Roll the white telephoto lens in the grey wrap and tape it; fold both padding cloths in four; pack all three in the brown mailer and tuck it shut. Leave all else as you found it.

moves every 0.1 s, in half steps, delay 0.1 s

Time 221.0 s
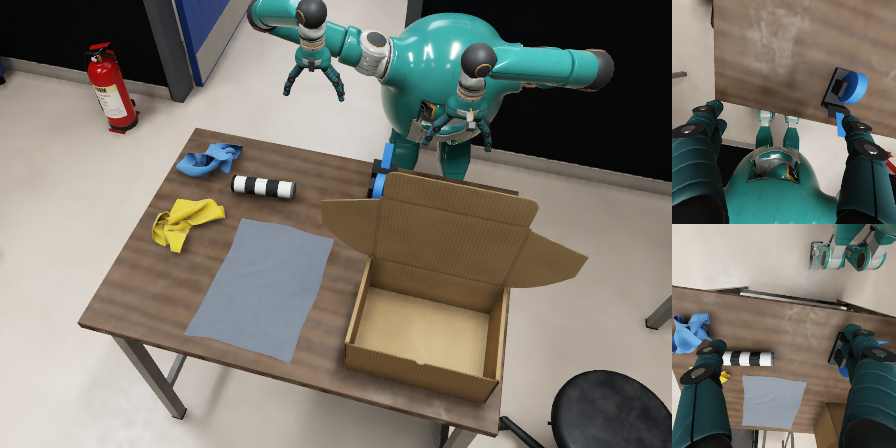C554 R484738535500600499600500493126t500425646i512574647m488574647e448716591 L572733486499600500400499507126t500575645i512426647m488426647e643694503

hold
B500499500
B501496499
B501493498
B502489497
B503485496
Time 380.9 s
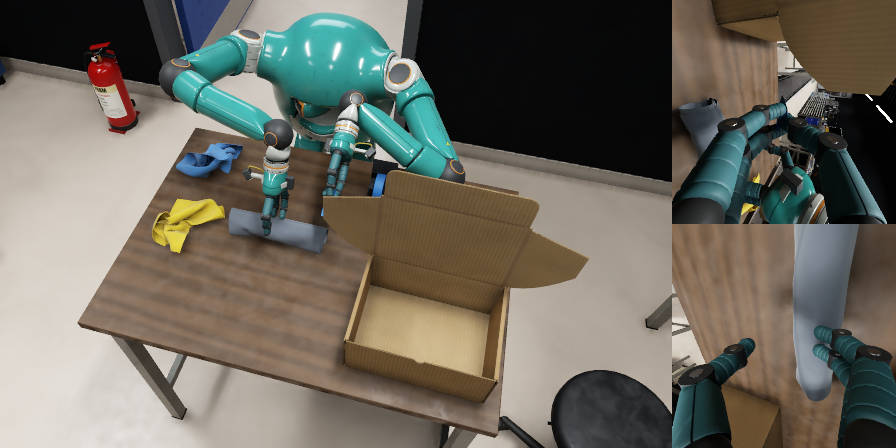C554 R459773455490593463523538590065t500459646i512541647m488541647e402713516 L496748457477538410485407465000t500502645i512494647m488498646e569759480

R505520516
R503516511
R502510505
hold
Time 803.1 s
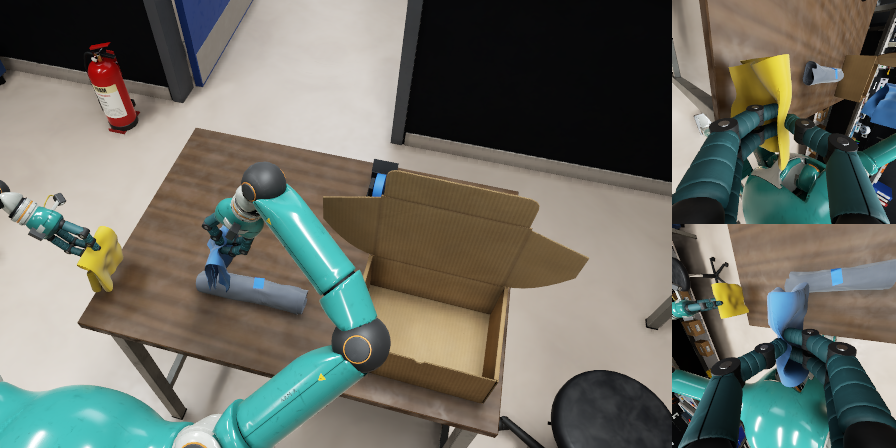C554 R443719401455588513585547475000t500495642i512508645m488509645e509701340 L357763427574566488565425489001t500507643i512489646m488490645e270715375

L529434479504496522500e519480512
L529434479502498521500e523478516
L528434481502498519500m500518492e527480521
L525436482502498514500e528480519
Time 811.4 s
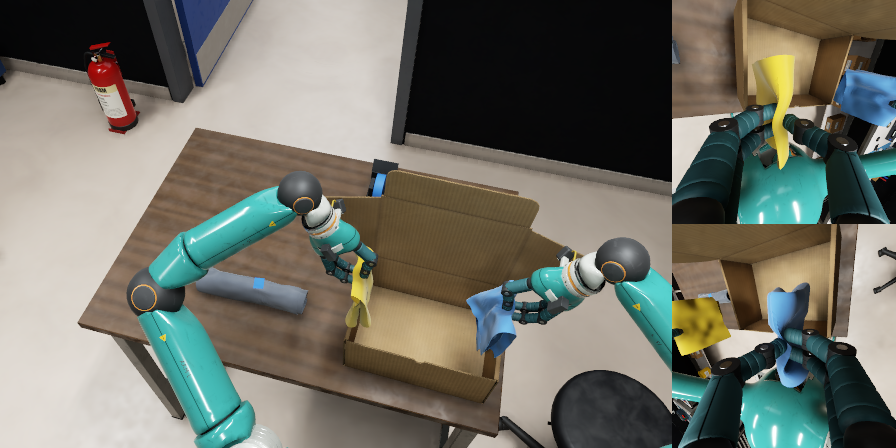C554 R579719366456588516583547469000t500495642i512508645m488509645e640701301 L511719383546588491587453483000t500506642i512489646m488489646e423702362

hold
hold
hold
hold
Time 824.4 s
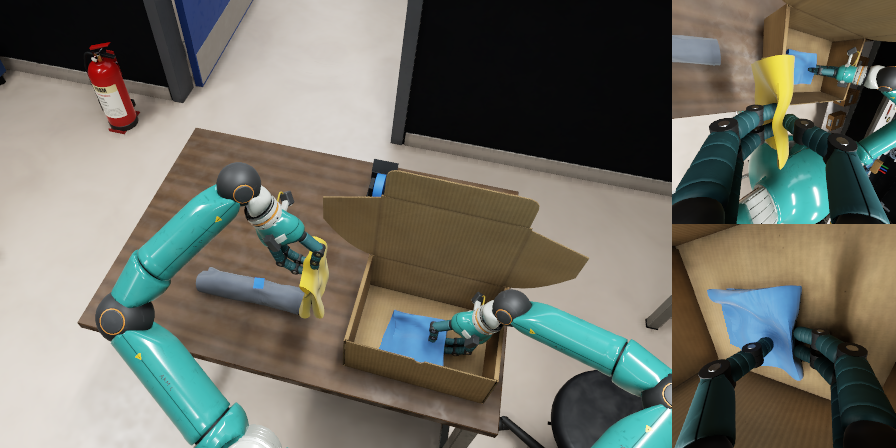C554 R560787380458590512587544476023t500479646i512520647m488519647e636717322 L487719388549587490585450482000t500506642i512489646m488489646e410709355

Rt500501500
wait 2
R507496499499500497500
R513488497498500495500
R513480496497502492500
R513474497498500490500
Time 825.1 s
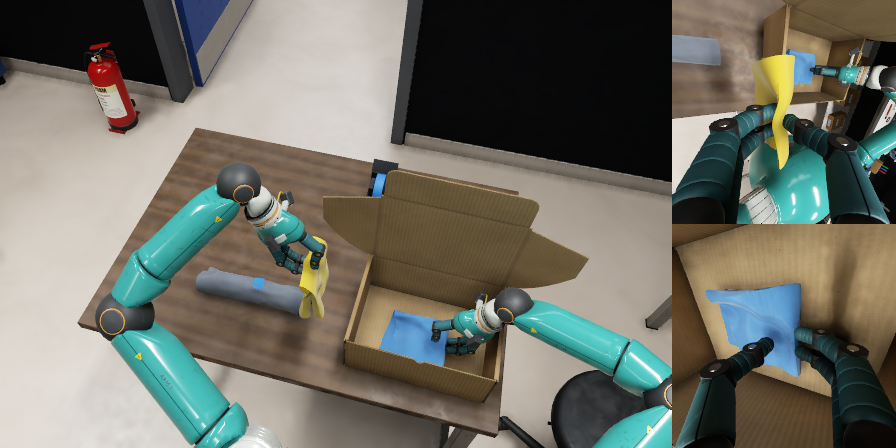C554 R562785380460591511588542476022t500480646i512519647m488519646e636717321 L487719388549587490585450482000t500506642i512489646m488489646e410709355

R507468499498500490500
R500466500497500492500
R496466500497500492500
R495466502497500492500
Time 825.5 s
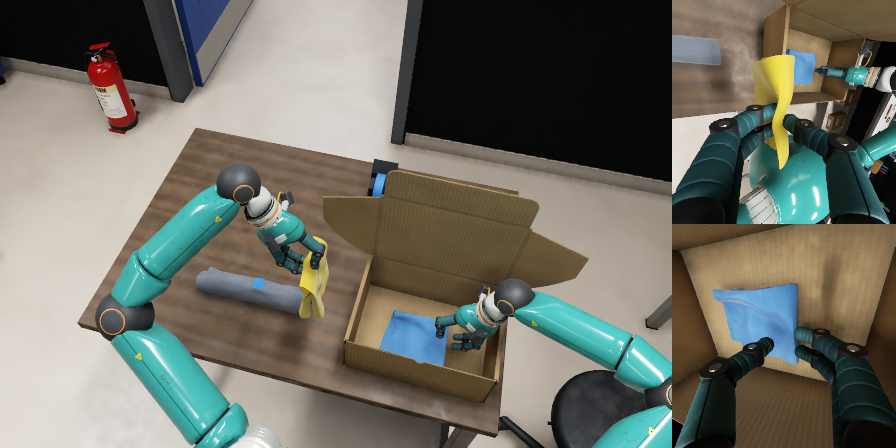C554 R563779380465593510590536475022t500480646i512519647m488519646e634713321 L487719388549587490585450482000t500506642i512489646m488489646e410709355

R492470503498500495500
R492478503498500495500
R497488501
R500496500
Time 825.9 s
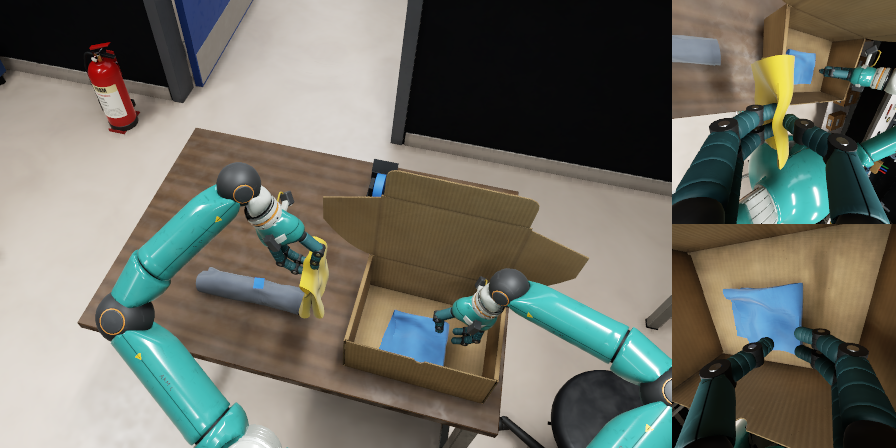C554 R562773380470595509592531474022t500480646i512519647m488519646e631709322 L487719388549587490585450482000t500506642i512489646m488489646e410709355

R500500500
hold
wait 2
R492504503
R483510507
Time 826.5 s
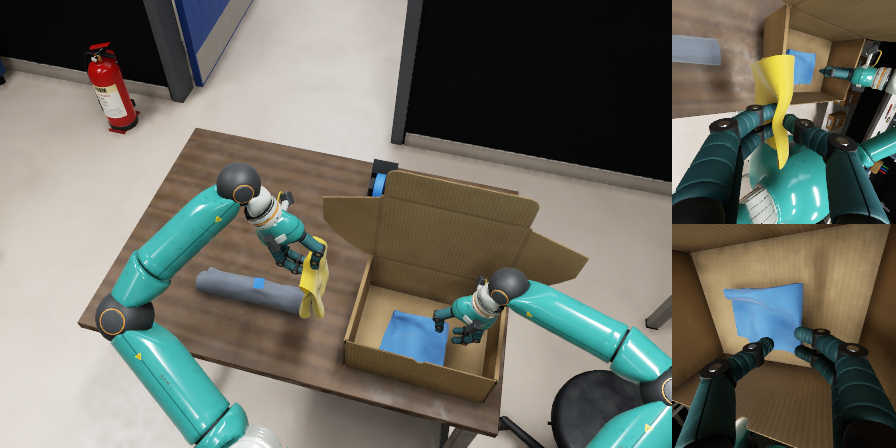C554 R561773380470595509592531474022t500480646i512519647m488519646e631709322 L487719388549587490585450482000t500506642i512489646m488489646e410709355

R473516509
R469522511e476498524
R469526511
R471528512
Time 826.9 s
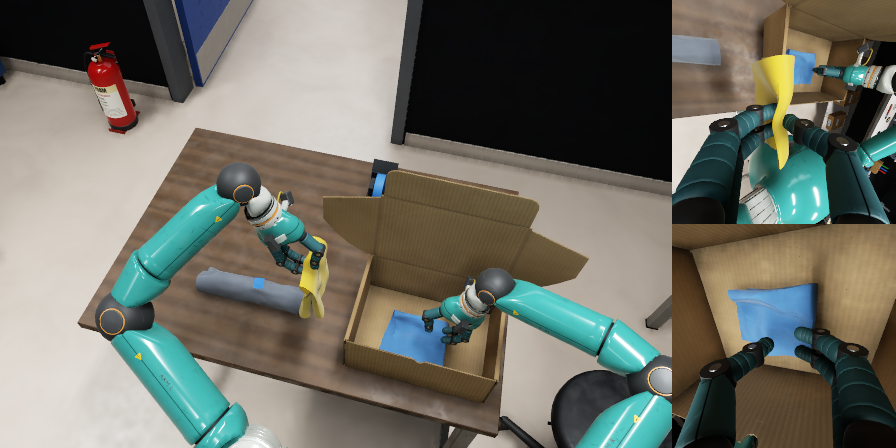C554 R556776382471595508592531474022t500480646i512519647m488519646e627709327 L487719388549587490585450482000t500506642i512489646m488489646e410709355

R475534510
R478532509
R483528507
R491520504
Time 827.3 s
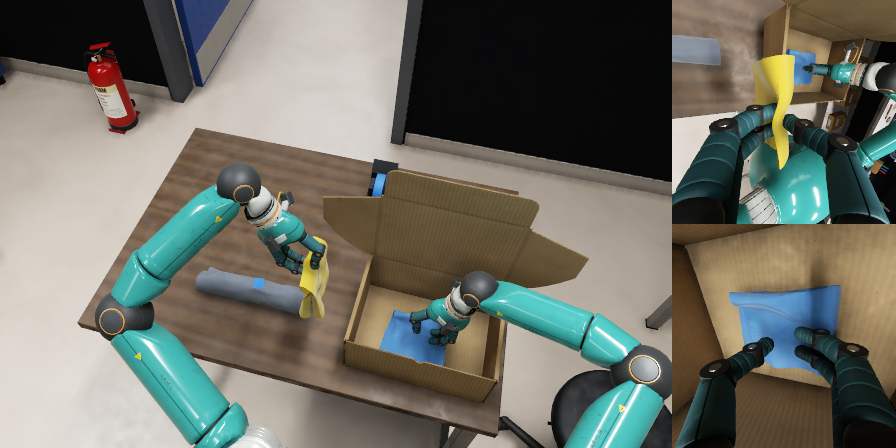C554 R550783384470595508592531474022t500480646i512519647m488519646e623712332 L487719388549587490585450482000t500506642i512489646m488489646e409709355

R496512503
hold
R500500500
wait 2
R500504500
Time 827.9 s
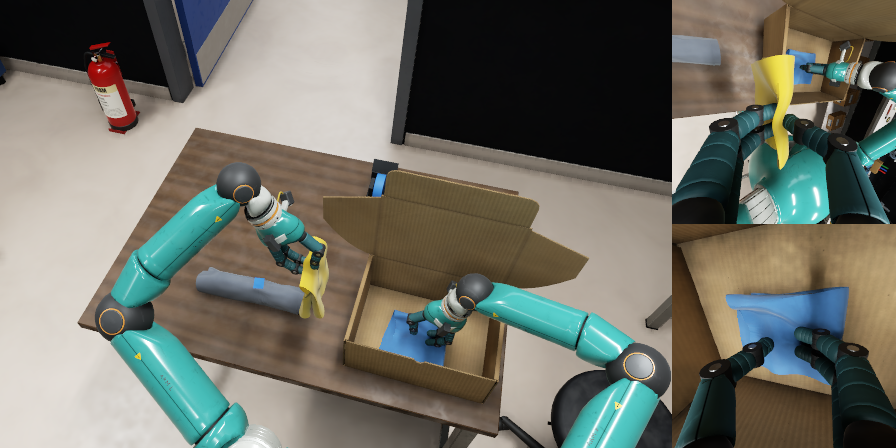C554 R549785385470595508592531474022t500480646i512519647m488519646e622713333 L487719388549587490585450482000t500506642i512489646m488489646e409709355

R500508500
R500512500
R500512500
R500510500
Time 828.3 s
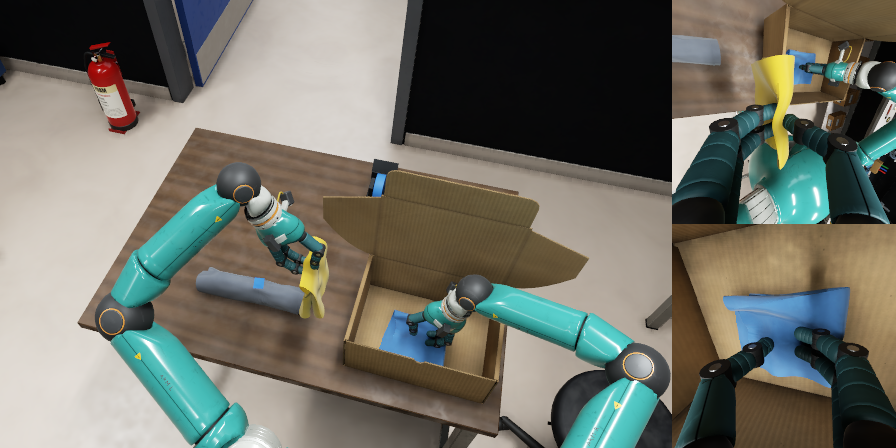C554 R549787385470595508592531474022t500480646i512519647m488519646e622714333 L487719388549587490585450482000t500506642i512489646m488489646e409709355

R500508500
hold
hold
hold
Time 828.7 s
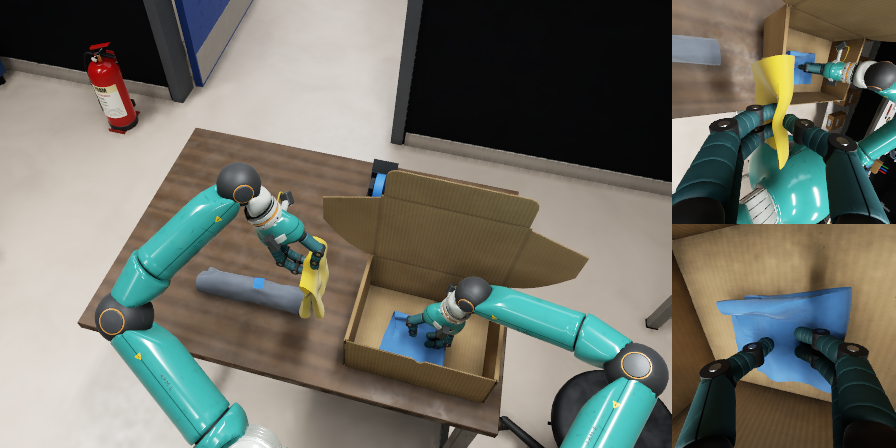C554 R549789385470595508592531474022t500480646i512519647m488519646e622714334 L487719388549587490585450482000t500506642i512489646m488489646e409709355

hold
R500500500
R500502500
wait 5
R500504500
R500506500
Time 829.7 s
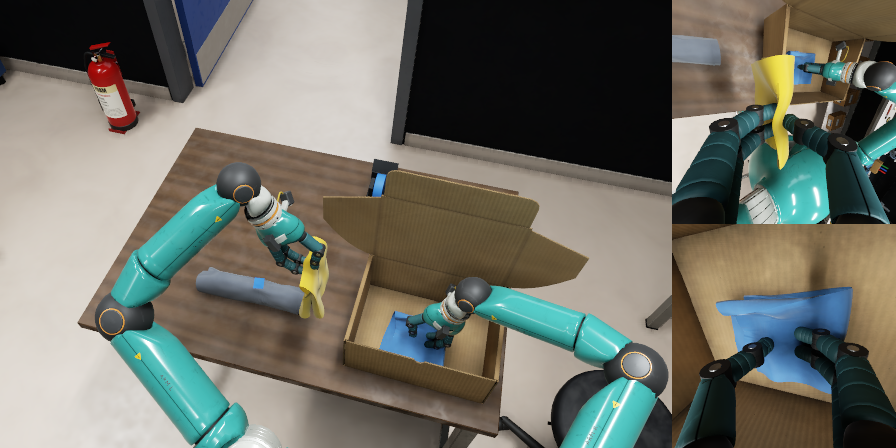C554 R549789385470595508592531474022t500480646i512519647m488519646e622714334 L487719388549587490585450482000t500506642i512489646m488489646e409709355

hold
R500504500
hold
R497502501
R493502501m500501501
R485502503
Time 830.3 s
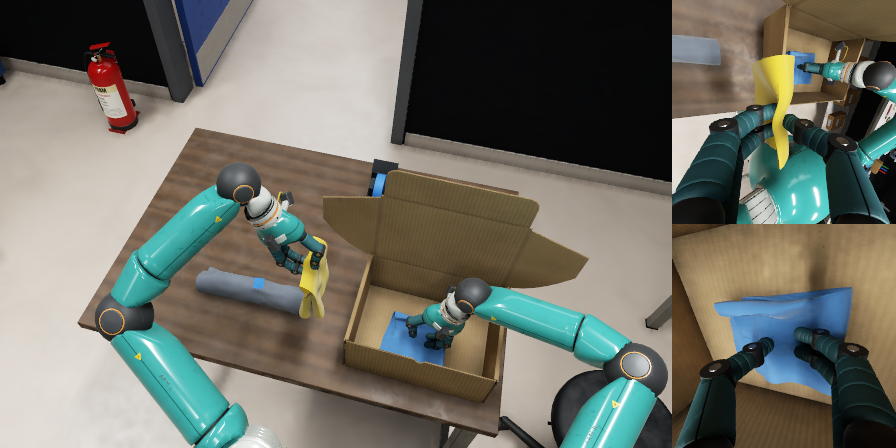C554 R549790385471595509592531474022t500480646i512519646m488519646e622715334 L487719388549587490585450482000t500506642i512489646m488489646e409709355

R479502505
R476502508i500501501
R473502509
R471502508
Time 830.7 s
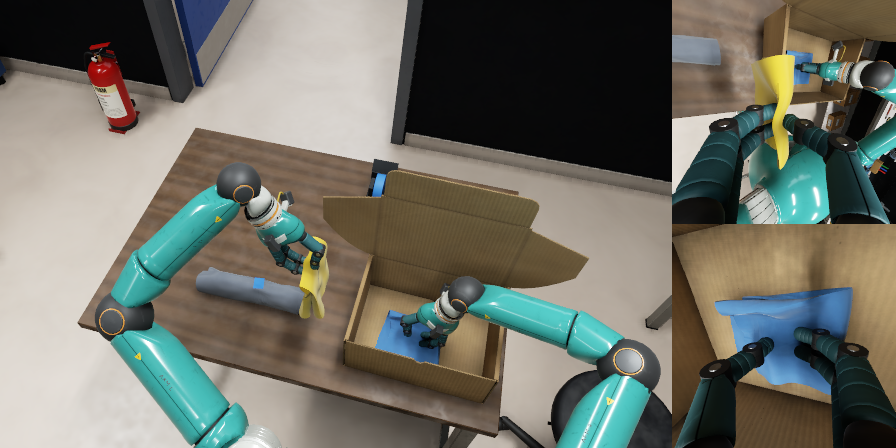C554 R546789386471595508592530474022t500480646i512519646m488519646e619715336 L487719388549587490585450482000t500506642i512489646m488489646e409709355

R474502507
R476502508
R478502507
R482502504
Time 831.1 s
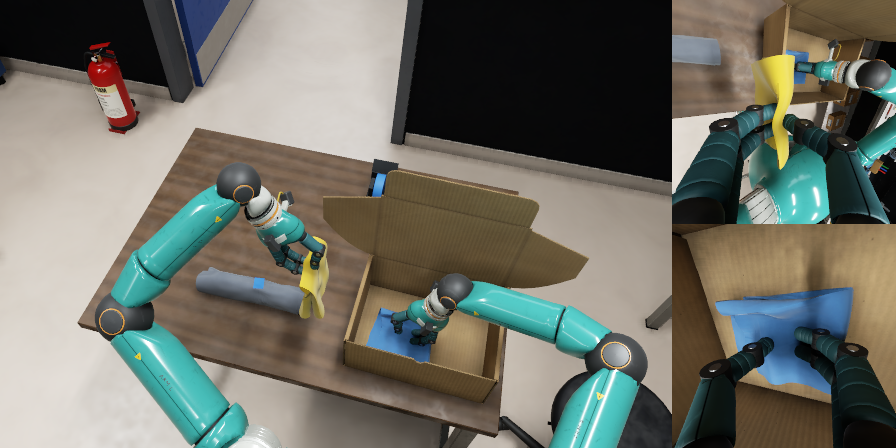C554 R541789387471595508592530474022t500480646i512519647m488519647e615715339 L487719388549587490585450482000t500506642i512489646m488489646e409709355

R489502503
R494502504
hold
hold
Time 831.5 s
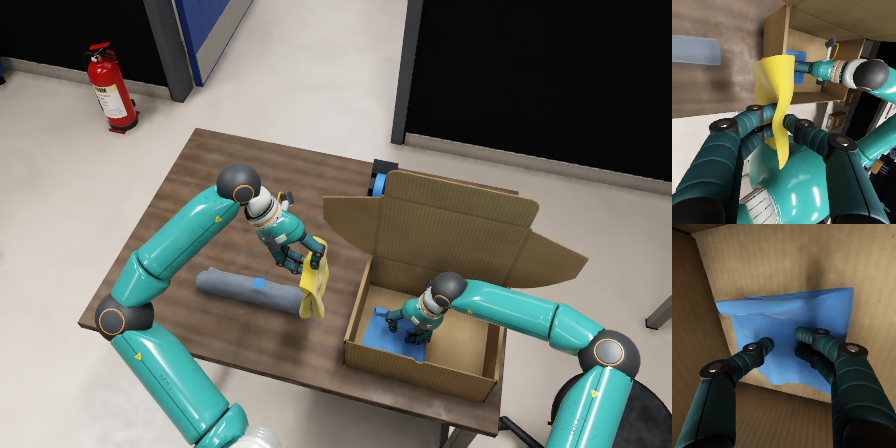C554 R538789388471595508592531474022t500480646i512519647m488519647e613715340 L487719388549587490585450482000t500506642i512489646m488489646e409709355

R498502499
hold
R500498500
R502490501
R504478500
R508466497
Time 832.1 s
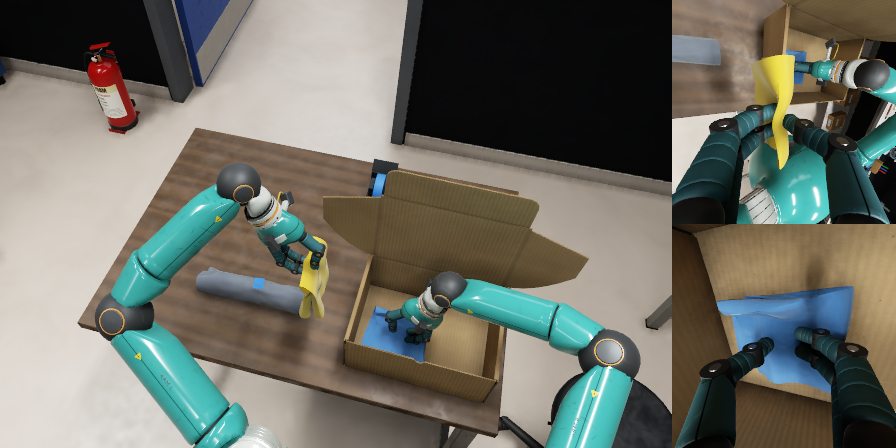C554 R538789388471595508592531474023t500480646i512520647m488520647e613715340 L487719388549587490585450482000t500506642i512489646m488489646e409709355

R511458497
R513448496
R517440493
R522432491 L502500501
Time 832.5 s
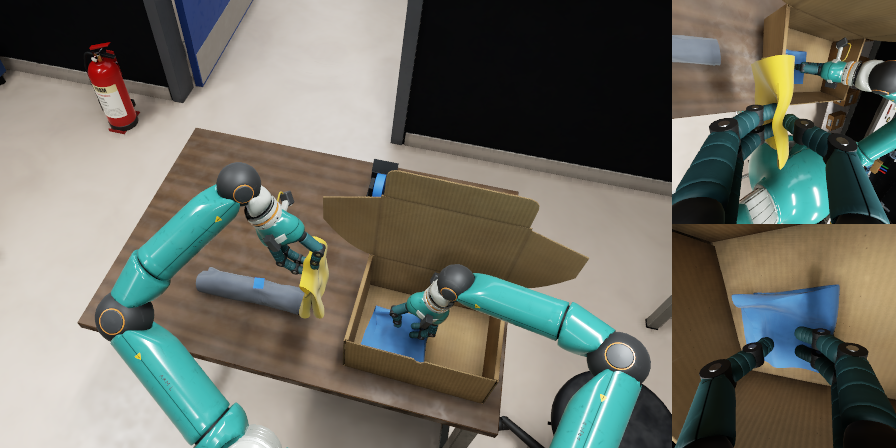C554 R540780387470595508592531474023t500480646i512520647m488520647e615711337 L487719388549587490585450482000t500506642i512489646m488489646e409709355

R525430490497502501500e514470473 L503500499
R528430490495508504500 L504500500
R532428485493514505500t500499500 L506500501
R538428483492516507500 L509500500499500497500
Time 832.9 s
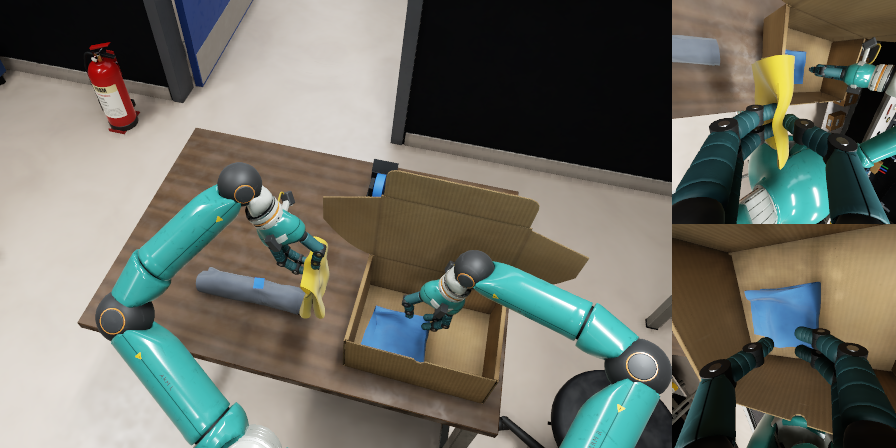C554 R546764385469595508590532471023t500480646i512520647m488520647e619706331 L488719388549587490585450483000t500506642i512489646m488489646e410709355

R540430483489518508500 L513500502499502497500
R544430480489520508500 L517500502
R548432477489520508500t500499500i500501500m500501500e526482459 L521500502
R549432476489520508500e524482458 L521500502499500497500
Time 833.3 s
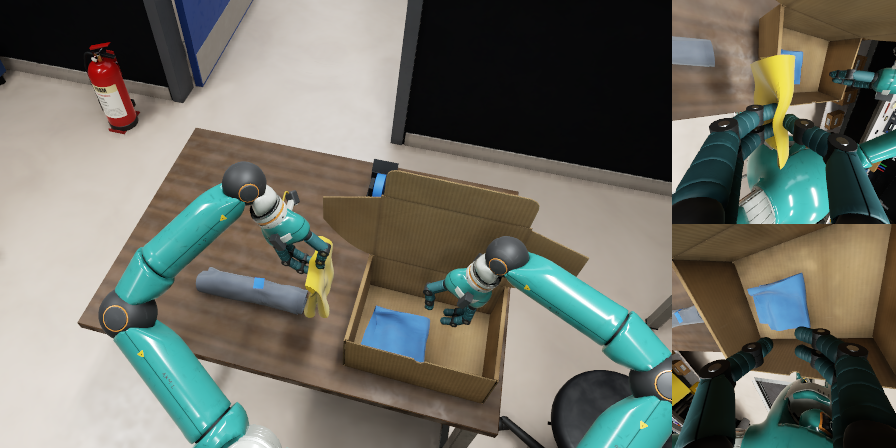C554 R554749381465593506584534457024t500479646i512520647m488520647e625702323 L490719389550586489584449482000t500506642i512489646m488489646e411708356

R546436476489520508500e523488460 L524500501
R545442478489520508500e521492464 L524502501e512490504
R545448478489520508500 L527500500501502498500
R542452479489520508500 L526498498
